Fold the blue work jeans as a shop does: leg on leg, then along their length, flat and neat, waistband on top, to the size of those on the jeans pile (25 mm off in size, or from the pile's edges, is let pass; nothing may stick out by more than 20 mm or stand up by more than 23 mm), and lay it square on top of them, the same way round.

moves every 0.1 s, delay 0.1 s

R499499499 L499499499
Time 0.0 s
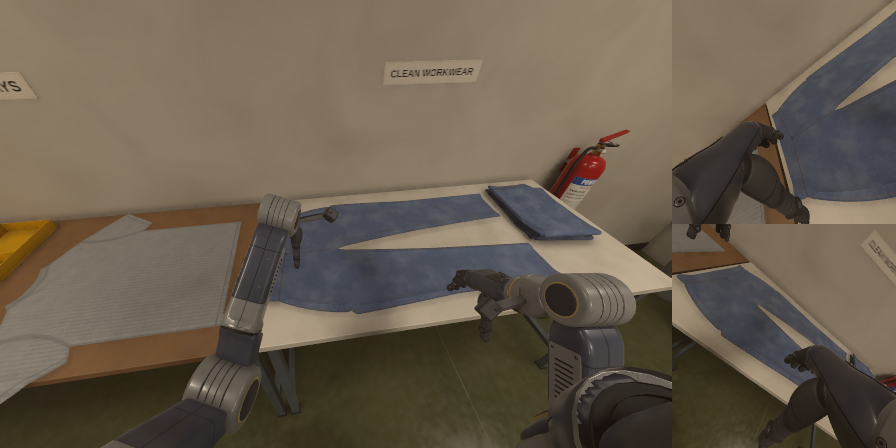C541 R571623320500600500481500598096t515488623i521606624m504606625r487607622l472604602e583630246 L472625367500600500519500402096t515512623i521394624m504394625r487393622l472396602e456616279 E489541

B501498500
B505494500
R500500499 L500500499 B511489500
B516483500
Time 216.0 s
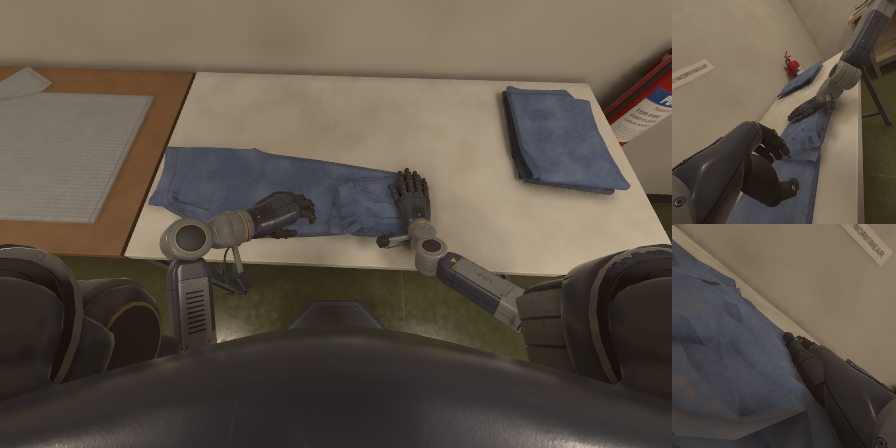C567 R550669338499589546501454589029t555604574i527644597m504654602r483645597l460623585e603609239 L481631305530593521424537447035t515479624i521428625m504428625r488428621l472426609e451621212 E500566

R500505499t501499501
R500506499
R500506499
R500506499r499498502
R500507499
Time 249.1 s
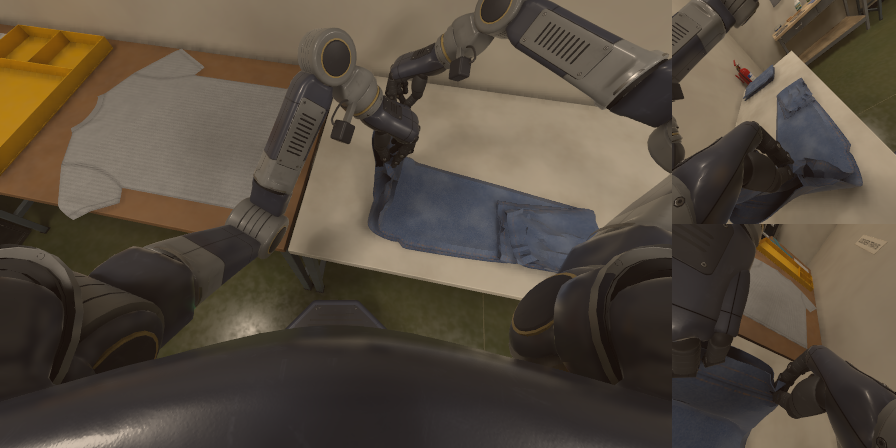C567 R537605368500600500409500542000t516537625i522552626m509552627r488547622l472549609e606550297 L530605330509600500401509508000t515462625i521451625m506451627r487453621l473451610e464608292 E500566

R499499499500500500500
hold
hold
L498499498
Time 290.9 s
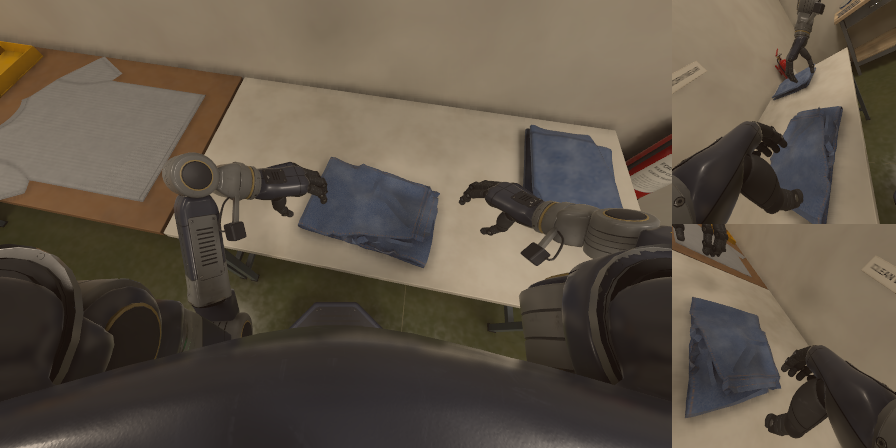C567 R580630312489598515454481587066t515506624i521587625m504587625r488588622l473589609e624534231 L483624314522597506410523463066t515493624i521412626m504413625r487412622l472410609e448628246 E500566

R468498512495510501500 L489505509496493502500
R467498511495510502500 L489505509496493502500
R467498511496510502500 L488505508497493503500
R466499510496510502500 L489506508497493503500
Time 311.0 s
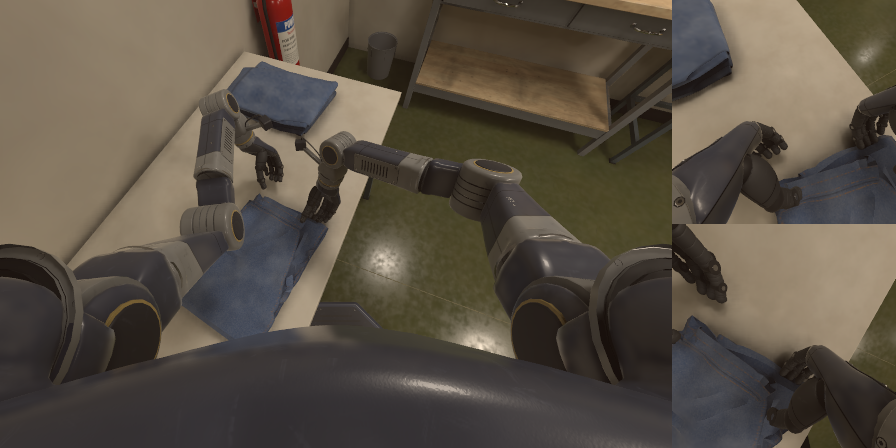C567 R481664326449557435527582550050t515514625i521579625m504581626r488580622l473582609e566594305 L452660354508576435461442428058t515490624i521417625m504416625r487417622l473415609e443609293 E500566

R499493497
R499493497
R500493497
R500493497m500499499e500495503
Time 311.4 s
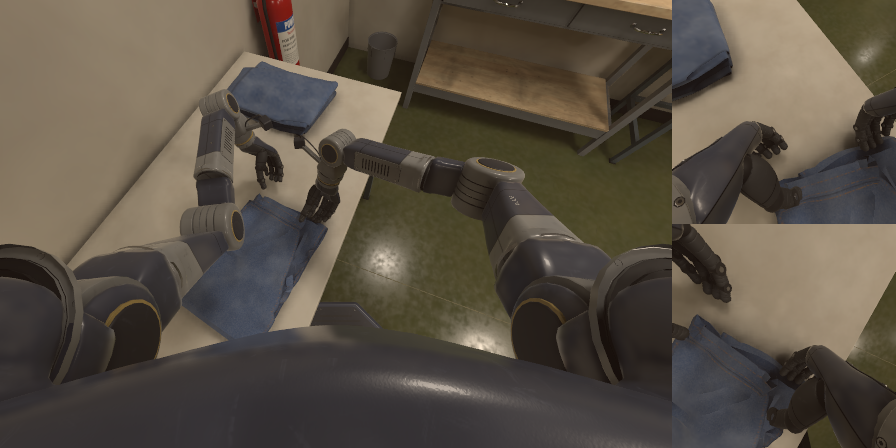C567 R480662325449557435527582550050t515514625i521579625m504580626r488580622l473582609e566594306 L452660354508576435461442428058t515490624i521417625m504416625r487417622l473415609e443609293 E500566

R499493497
R499492497
R500492498
R500492498
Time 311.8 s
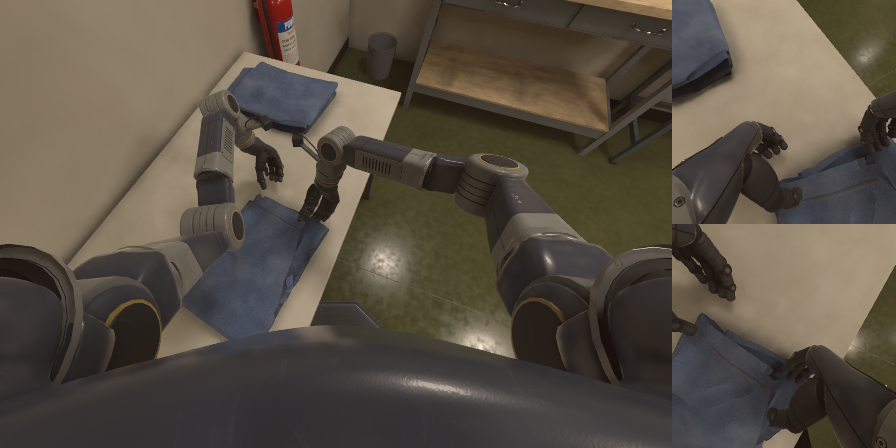C567 R480658324449557435527582550050t515514625i521579625m504579625r488580622l473582609e567592306 L452661354508576435461442428058t515490624i521417625m504416625r487417622l473415609e443609293 E500566

hold
hold
hold
R502499500t500492499i500509500m500509500r500508500l500509499 L501497498501501500500
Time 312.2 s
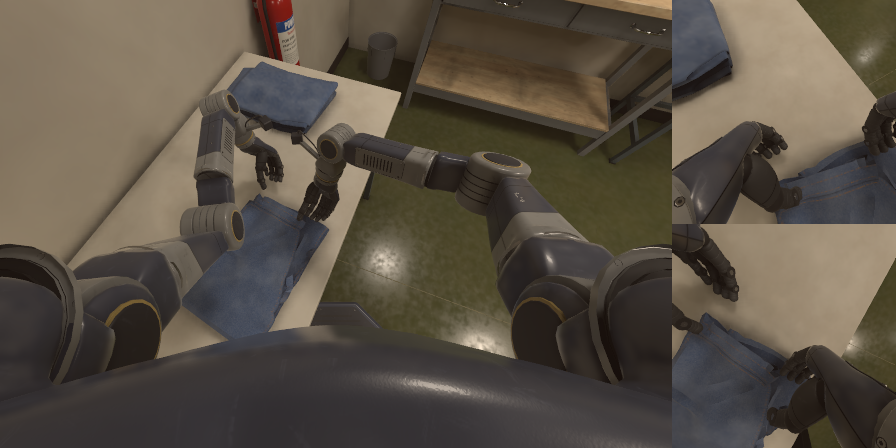C567 R480657324449557435527582550050t515514625i521579625m504579625r488580622l473582609e568592307 L452661354508576435461442428058t515490624i521417625m504416625r487417622l473415609e443609293 E500566

R505498501t500483499i500517500m500517500r500516500l500513498 L501495496502501500500
R508498503500501500500t500482499i500518500m500518500r500516500l500513497 L502492493503501500500
R511498504501502501500t500487500r500512500l500507497 L502488491505501500500
R514497505l500505498 L502486488506502500500
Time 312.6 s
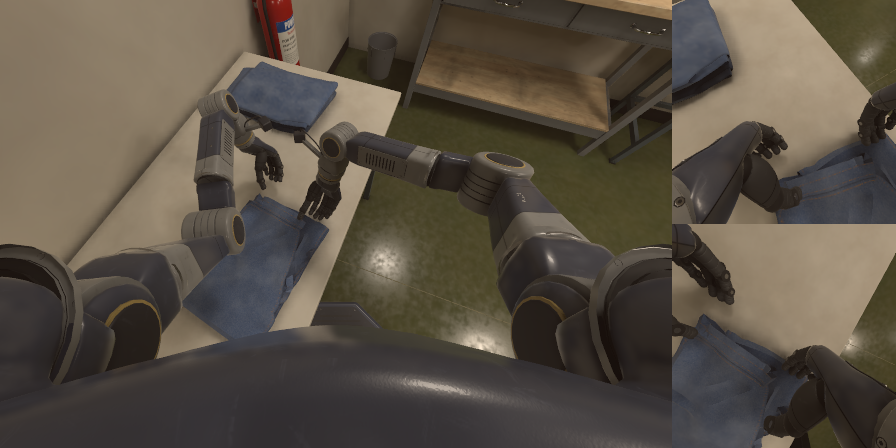C567 R482656325449557436528582550078t515501624i521594625m504594625r488594622l472594607e569592306 L452659353507577437460445427058t515490624i521417625m504416625r487417622l473415609e444611290 E500566

R518497506501502501500 L503485485507502500500
R521497507501502501500 L504488482508502500500
R522498506500502501500e517499495 L503493480509503500500
R522499505500502502500e517499494 L503496477510503500500
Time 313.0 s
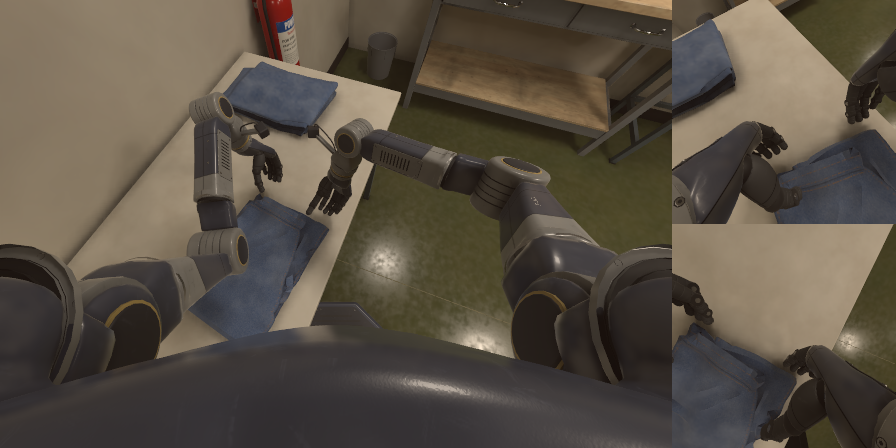C567 R489655328446557438528582551088t515495624i521598625m504598625r488599622l472598606e575592304 L453653347505584446458453422058t515490624i521417625m504416625r487417622l473415609e445618281 E500566

R522499504501503502500e518501492 L503498474509502499500
R523500502501503501500e518502490 L502499472509501499500
R524500500501502501500e518503488 L502499470509501499500
R525501498501502502500e520503485 L502499469509501499500
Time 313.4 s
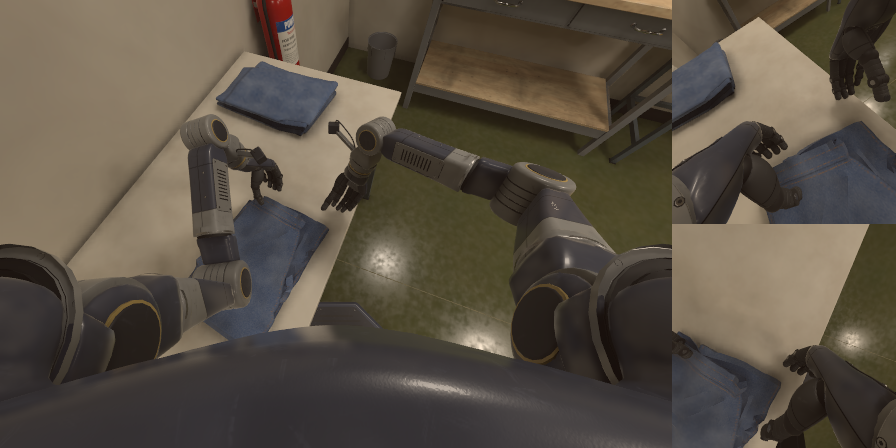C567 R499655331442556441528582550088t515495624i521598625m504598625r488599622l472599605e584592300 L454652337504591460455466417058t515490624i521417625m504416625r487417622l473415609e446625266 E500566

R526502496501503502500 L502500469510501500500
R527504496501503502500 L502500469510502500500
R526505496501503501500 L501500470509502500500
R523505496501502501500 L501501472508501500500
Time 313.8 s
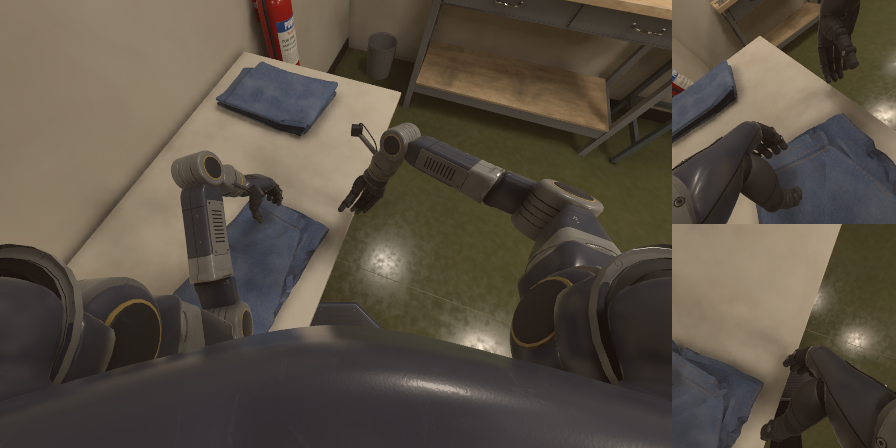C567 R510656330438555444528582550088t515495624i521598625m504598625r488599622l472599605e593594293 L455652324504597474453479414058t515490624i521417625m504416625r487417622l473415609e448628247 E500566

R518507496501502502500 L501502474508501499500
R513509496501502501500e508503488 L501508475508501499500
R509511496500502501500e505503492 L501514476507500500500
R506515495 L501517477506500501500
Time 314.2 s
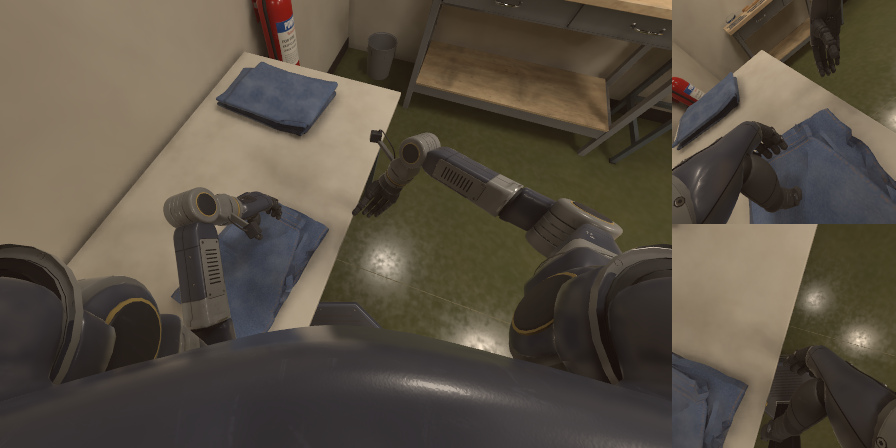C567 R518660329435555447528582550088t515495624i521598625m504598625r488599622l472599605e598597286 L456654313504599487452491413058t515490624i521417625m504417625r487417622l473415609e451626227 E500566

R503518495501501500500 L501518480506500500500
R502517496 L500517484505500500500
R501514497 L499514487503500500500
R500510498 L500510491502500500500
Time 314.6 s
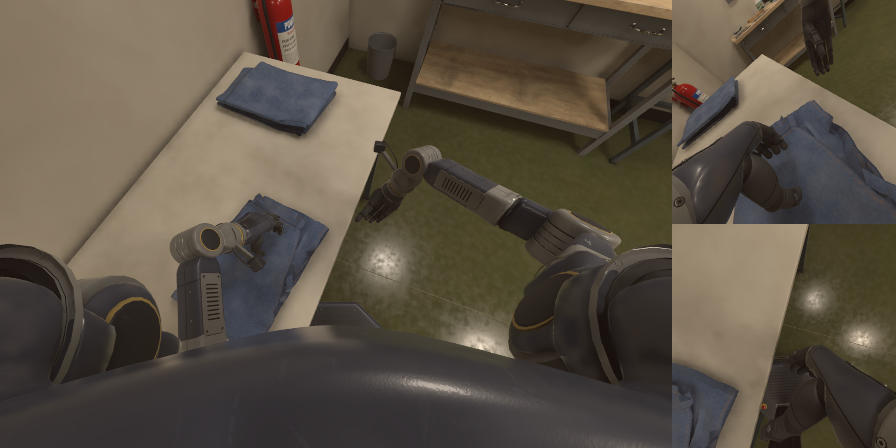C567 R520667328434554449528582550088t515495624i521598625m504598625r488599622l472599605e598599283 L456662305503600496452498412058t515490624i521417625m504417625r487417622l473415609e454621211 E500566

R499507498 L500506494502500500500
hold
hold
R500499499
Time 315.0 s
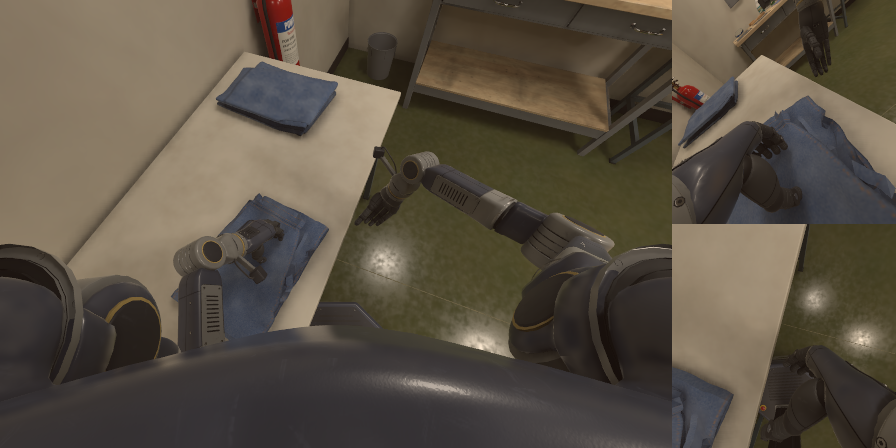C567 R520670327434554449528582550088t515495624i521598625m504598625r488599622l472599605e597601282 L456665303503600499452500412058t515490624i521417625m504417625r487417622l473415609e455618207 E500566

hold
L500500499
hold
L500503499
L500507499
L500510499
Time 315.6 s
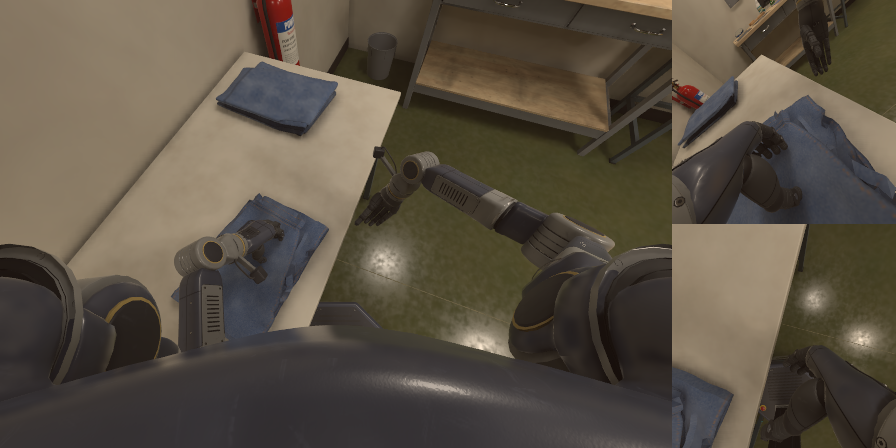C567 R520670327434554449528582550088t515495624i521598625m504598625r488599622l472599605e598601282 L456666303503600499452500412058t515490624i521417625m504417625r487417622l473415609e455618207 E500566

L500510499
L500509499
L500509499
L500508499t500499500
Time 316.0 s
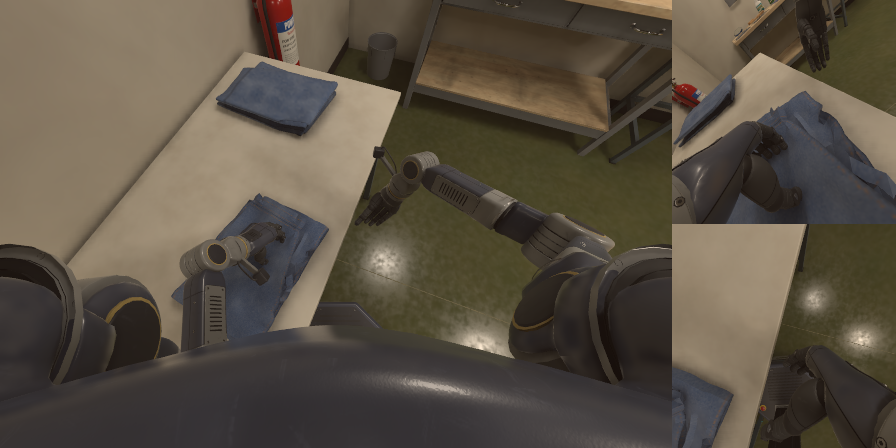C567 R520670327434554449528582551088t515495624i521598625m504598625r488599622l472599605e598601282 L456670303503600499452500412058t515490624i521417625m504417625r487417622l473415609e454618207 E500566

hold
Lm500500501
Li501499500r500499500
Lt501498501
L499503499
L500503498
L502504497
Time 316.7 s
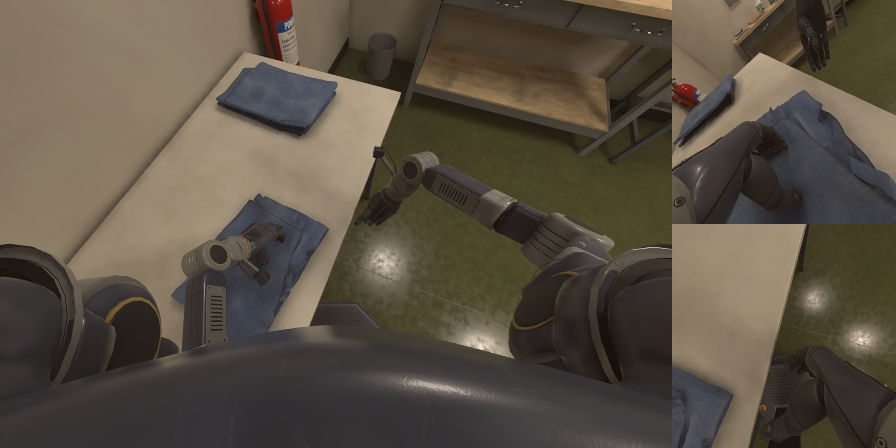C567 R520670327434554449528582550088t515495624i521598625m504598625r488599622l472599605e597601282 L456670303503600499452501412057t515490625i521418625m504418625r487417622l473415609e454618207 E500566

L505503497
L507503496i500498500m500499500
L509504495t502497500
L510503494
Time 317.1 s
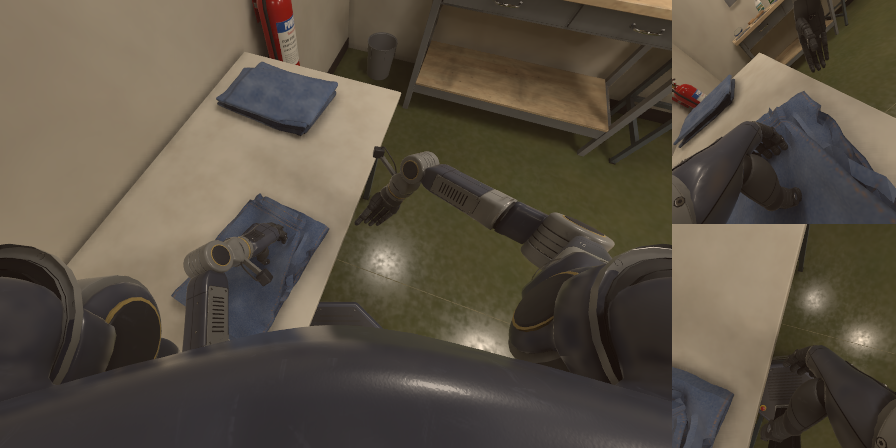C567 R520670327434554449528582550088t515495624i521598625m504598625r488599622l472599605e598601282 L458670303503600499452500412057t513490625i521418625m504418625r487416622l473415609e454618206 E500566

L511503494
L511504494t504498499i500498500
L511504494t504498500
L510503494t505498500
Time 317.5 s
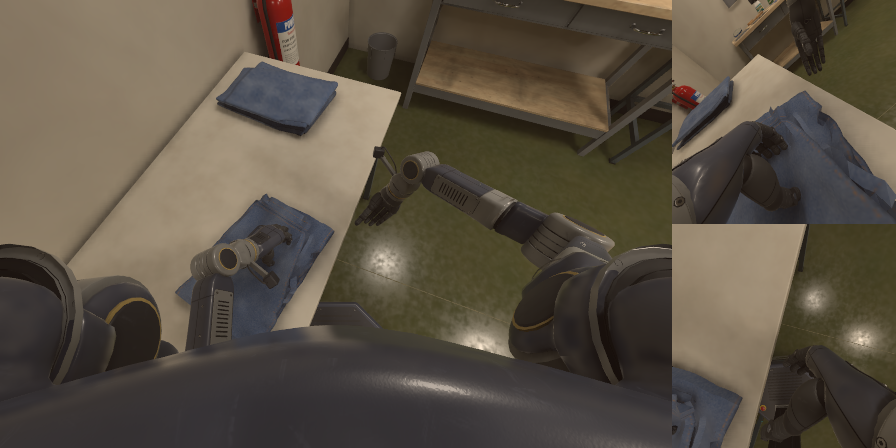C567 R520670327434554449528582550088t515495624i521598625m504598625r488599622l472599605e598601282 L461670302503600499452501412057t513489624i521417625m504417625r487416622l473415609e454617204 E500566

L509503495r500501500
Lt506498500
hold
hold
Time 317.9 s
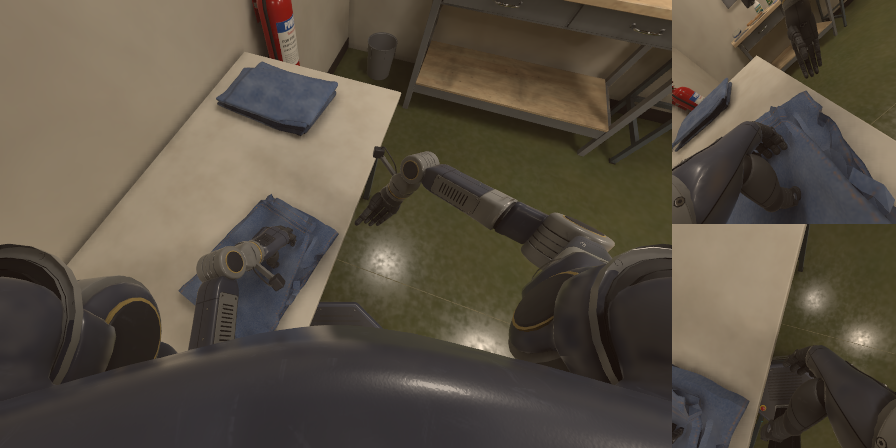C567 R520670327434554449528582550088t515495624i521598625m504598625r488599622l472599605e598601282 L464670301503600499452501412057t514489624i521417625m504417625r487416622l473415609e454616203 E500566

Li501498501
Lt505499501
Lm501500501
hold
Li501498500
Lt504500500
Li501498499
hold
Lm500499500
hold
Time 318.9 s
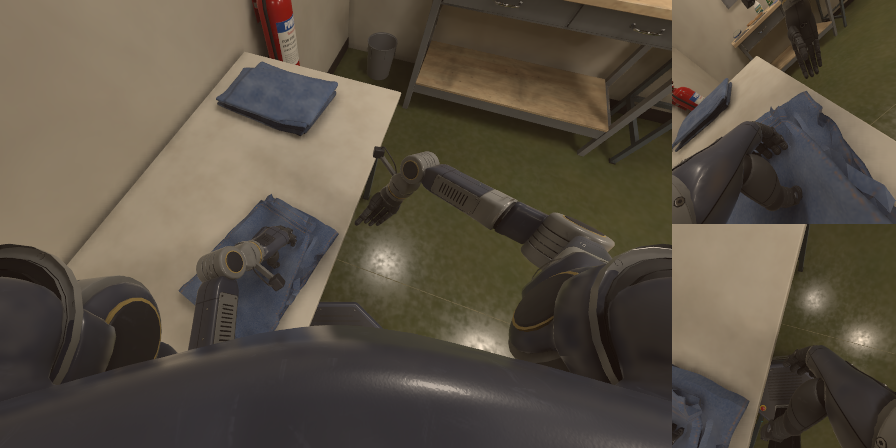C567 R520670327434554449528582550088t515495624i521598625m504598625r488599622l472599605e598601282 L464670301503600499452501412057t515489624i521417625m504417625r487417622l473415609e454616203 E500566

Lt503500500
Lm500499500
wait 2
Li500499501m500499500
L503503497
L507503495
L510503494500499499500i500499500
L511503494t503500500
L511503494500499499500
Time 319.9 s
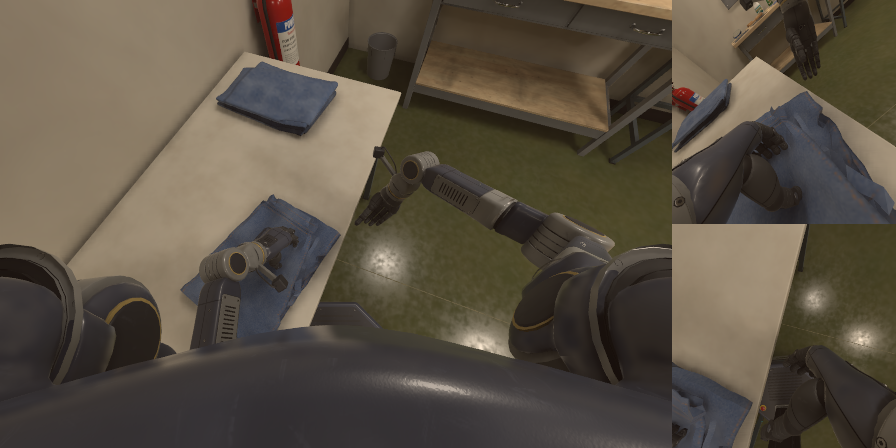C567 R520670327434554449528582550088t515495624i521598625m504598625r488599622l472599605e598601282 L466670300503600500453501412057t515489624i521417626m504417625r487417622l473415609e454615202 E500566

L511503494500499499500
L511503494t503500500
L511503494499499499500r501500500
L511503494500498499500
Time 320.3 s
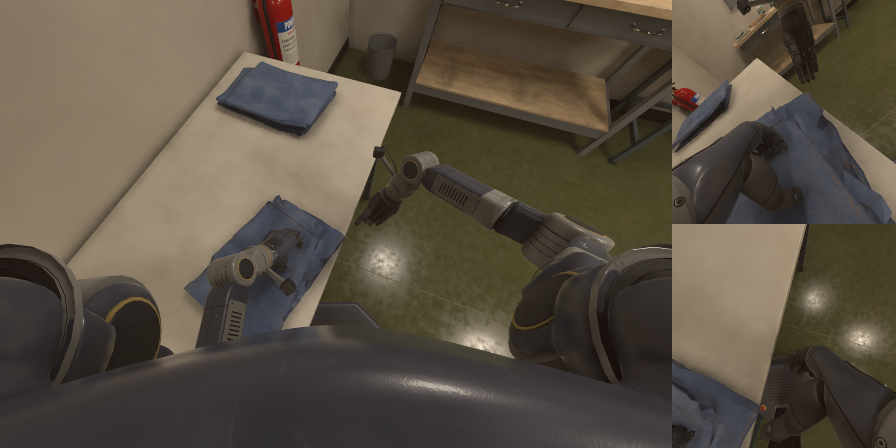C567 R520670327434554449528582550088t515495624i521598625m504598625r488599622l472599605e598601282 L470670299504600500454502411057t515489624i521418626m504417625r487417622l473415609e455613200 E500566

L510503494
L511503494500499499500
L511502494500498499500i501498499r499500500
L511503494
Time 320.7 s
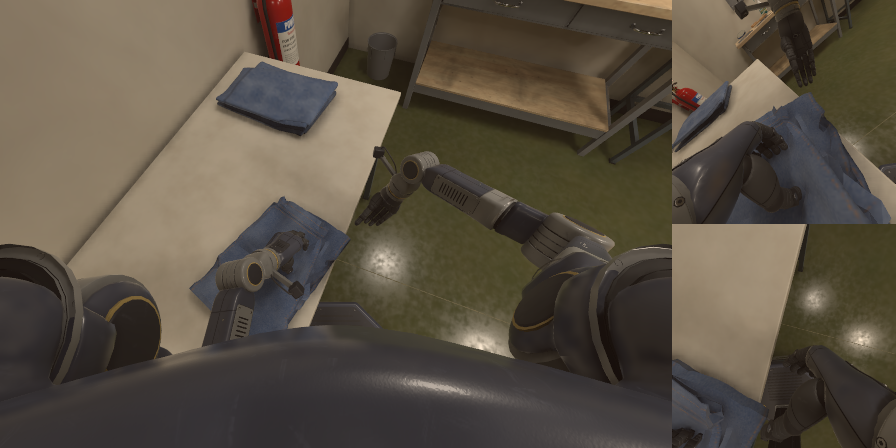C567 R520670327434554449528582550088t515495624i521598625m504598625r488599622l472599605e598601282 L474670297504600501456503410057t514489624i521418626m504417625r488417621l473415609e456612198 E500566

L511503494t505500500
L511503494500499499500t505500501i500498500m499500500
L510503494500498499500
L510503494
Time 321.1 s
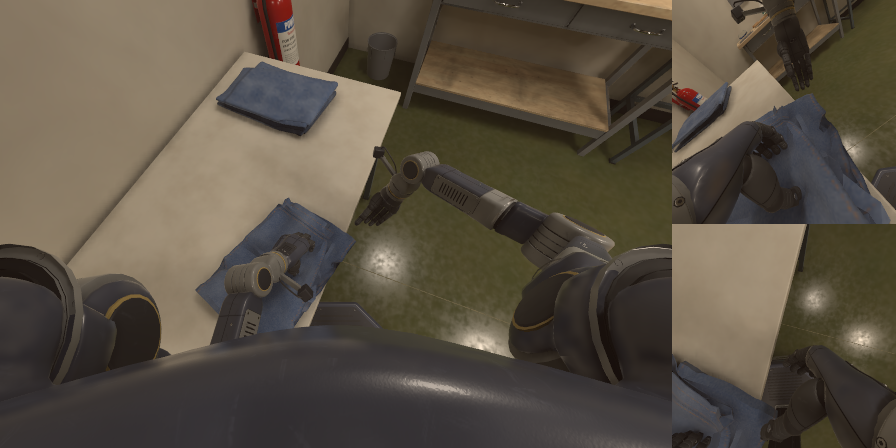C567 R520670327434554449528582550088t515495624i521598625m504598625r488599622l472599605e598601282 L479670296505600502458504410058t514489624i521416625m504417625r487417622l473415609e457610196 E500566

L511503494500499499500i500499501
L510503494500498499500m501500501
Li500500501
Lt506501500
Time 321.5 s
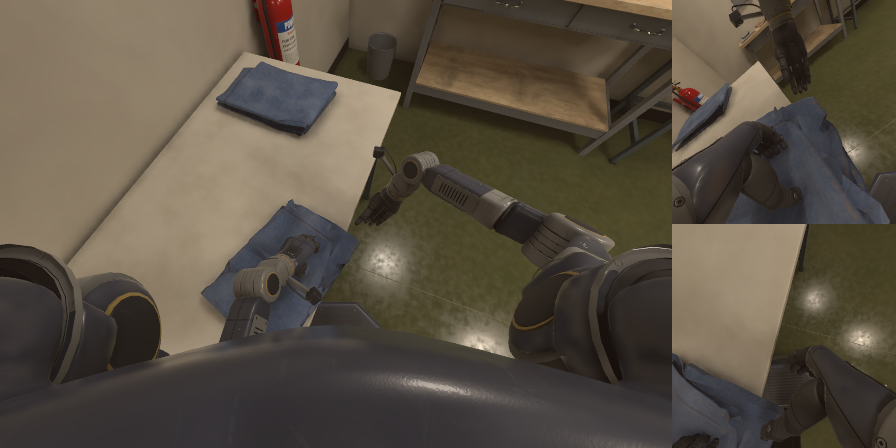C567 R520670327434554449528582550088t515495624i521598625m504598625r488599622l472599605e598601282 L482670295505600502459504409058t514489625i521416625m503417625r487417622l473415609e459609194 E500566

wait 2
Li500501500m501500500
R499501497500501501500t500505500i500494500m500494500r500494500l500496502
R498503494499502501500r500490500 Li500501499
R497505491498503501500t500505500l500496502 Lt506500500
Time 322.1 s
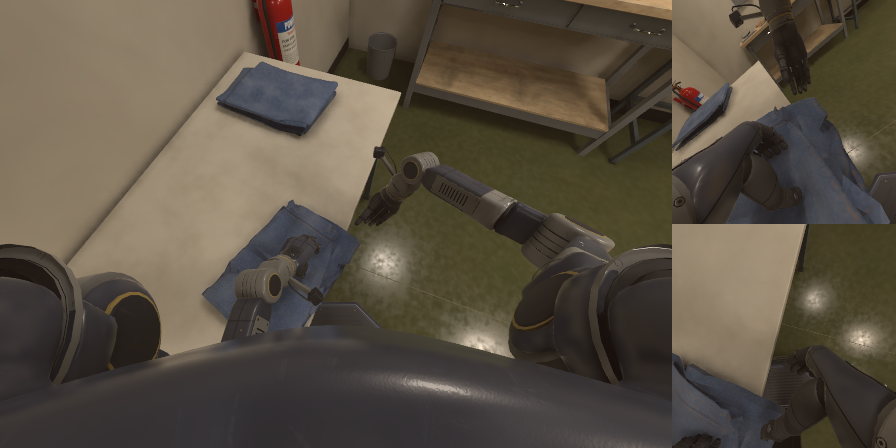C567 R520670327433554449528582550086t515496624i521597625m504597625r488598622l472598606e598601281 L482670294505600503459504409057t515489624i521417626m504417626r487417622l473415609e459608194 E500566

R496506489498503501500t500505500i500495500m500495500r500496500l500496502 Lm500500499
R496505489499503501500t500505500r500499500l500496502
R496504490499503501500t500507500i500496500m500498500r500499500e501502494
R495504489499503501500t500501500i500499500m500499500l500499500e501502494
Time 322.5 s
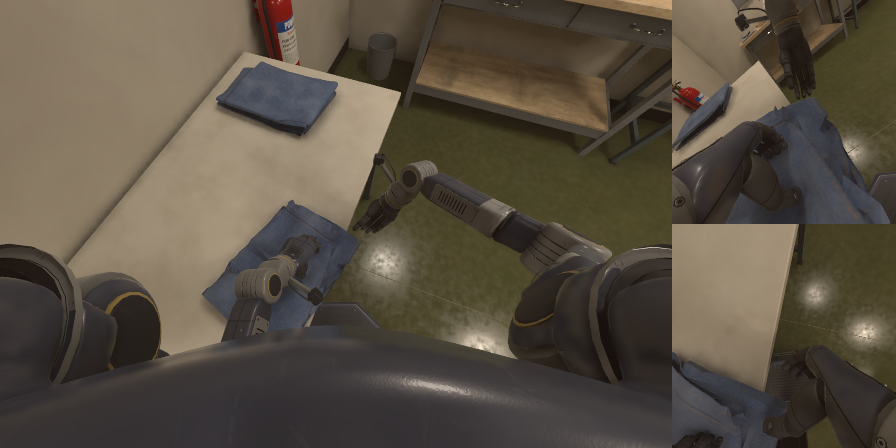C567 R518673322430552451529584547071t515503624i521589625m504590625r488590622l472592608e598604278 L482670294505600503459504409057t515489624i521417625m504417625r487417621l473415609e459608194 E500566

R495503488498503501500t500501500
R495501489 Lm500500501
R495500488500501501500 Li500501501
R494499487
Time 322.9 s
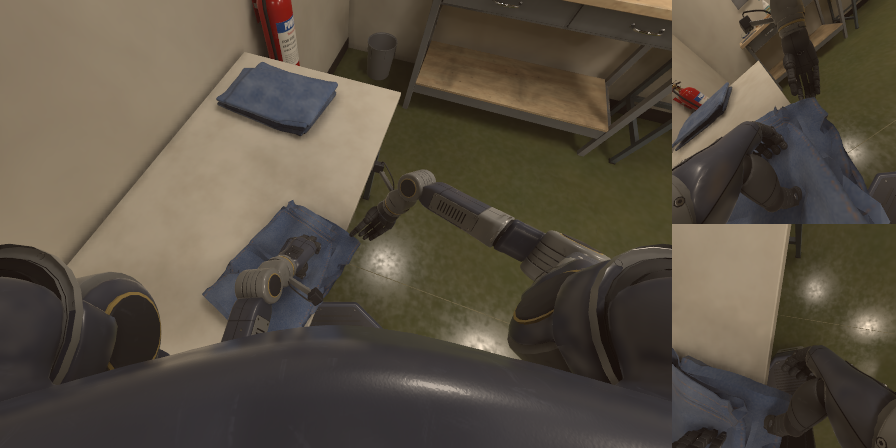C567 R516674318427550452529585544069t515505624i521588625m504589625r488589622l473588609e598605275 L482671294505600502459504409057t515489624i521417625m504417625r487417621l473415609e459608194 E500566

R493499486500500500500
R493500486 Lm499500500
R493500487
R494499489
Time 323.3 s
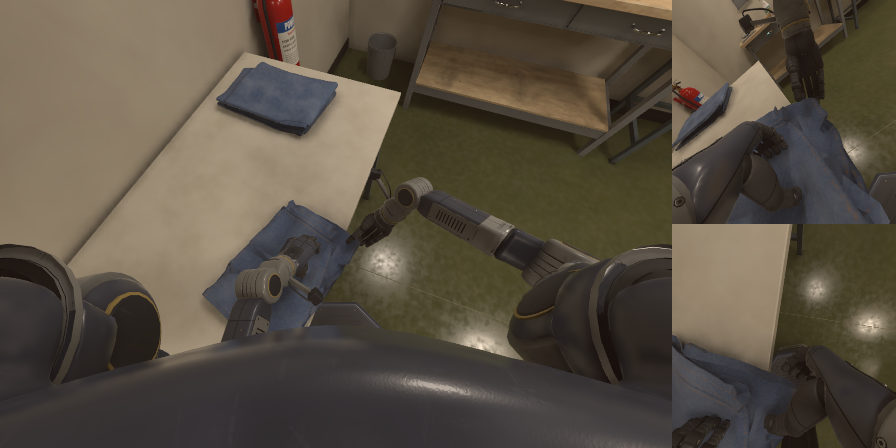C567 R513674313427549453529585544068t515505624i521588625m504589625r488589622l473588610e599607272 L482671294505600503459504409057t515489624i521417626m504417625r487417621l473415609e459609195 E500566

R495499491
R497498493 Li500501499
R498496496 Lt506500500
R499493497e503496503
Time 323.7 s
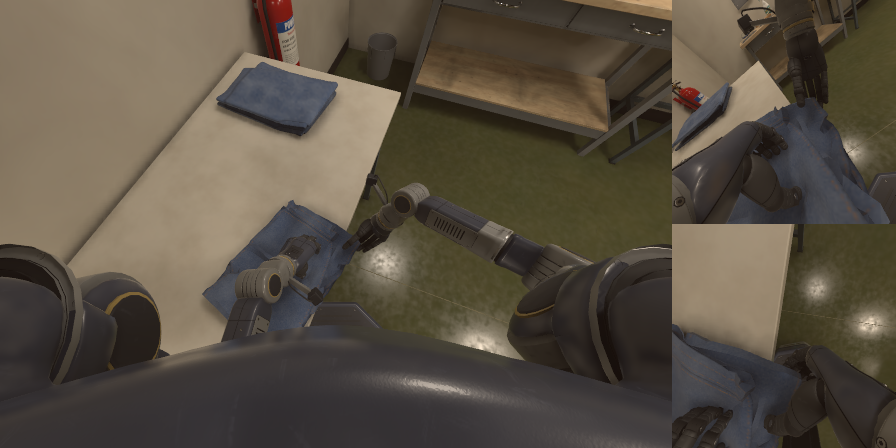C567 R511674309427549453529585544068t515505624i521588625m504589625r488589622l473588610e599607270 L482671294505600502459504409057t515489624i521417626m503417625r487417621l473415609e459609195 E500566

R499490498 Lt507500501m501499500
R499488498
R499488499
R498488500
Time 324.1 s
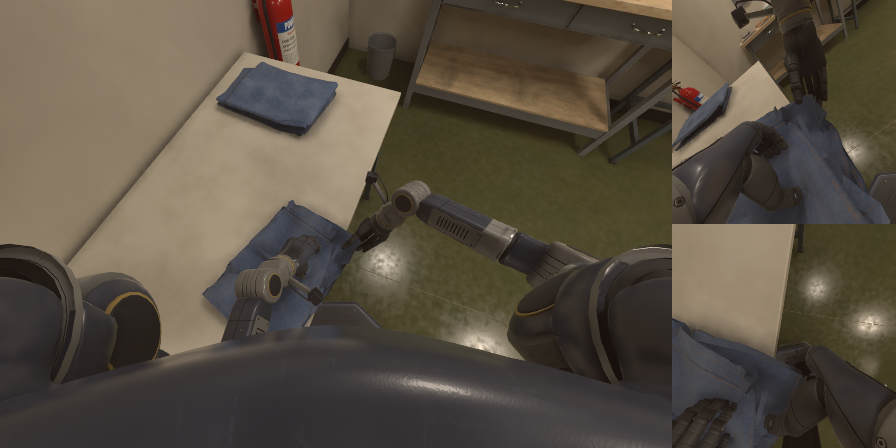C567 R511670308427549453529585544069t515505624i521588625m504589625r488589622l473588610e600606271 L482671294505600502459504409057t515490625i521417625m504417625r487417621l473415609e459609194 E500566

R497488500 Lt506500500i499502501
R496490501
R496494502
R495497502i501500500 Li500501500
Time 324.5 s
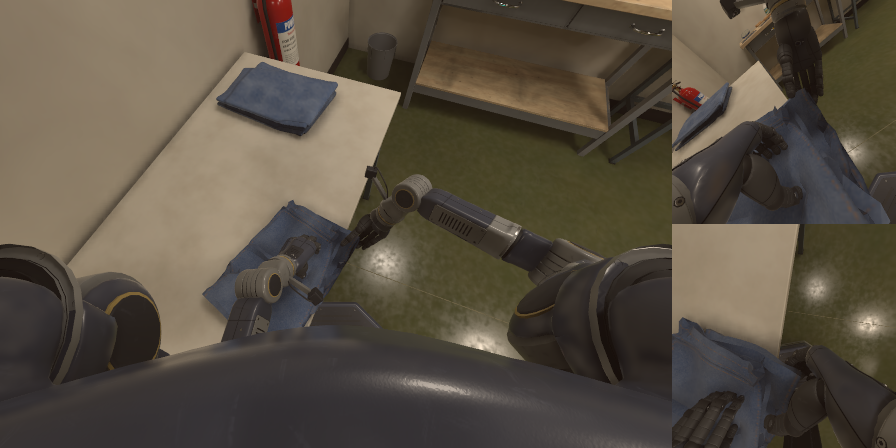C567 R510665309427549453529585544069t515505624i521589625m504589625r488589622l473588610e600605272 L482671295505600502459504409057t515489625i521417626m504417625r487417621l473415609e459609195 E500566

R495498502 Lt505500500
R494499502
R494499502
R494499503 Lm500499501
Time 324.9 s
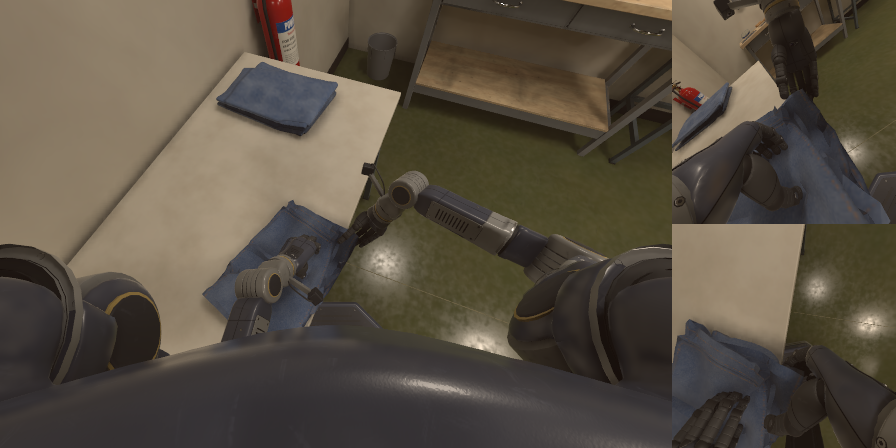C567 R508664310427549453529585544069t515505624i521589625m504589625r488589622l473588610e599605274 L482671294505600502459504409057t515489625i521417626m504417625r487417621l473415609e459609195 E500566

R493500504
R493500503
R493499504
R492499504 Lm499499500
